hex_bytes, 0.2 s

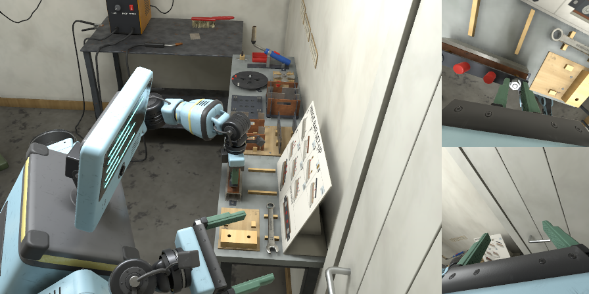R 60 567 449, 92 7 39, 36 29 -89, 110. L 56 919 1016, 0 100 0, 8 0 -100, 25. Base. Camera 1827, 1 61 79, 100 -1 0

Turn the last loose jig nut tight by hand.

8008008008008008000008008008008028032E1C5F800800800
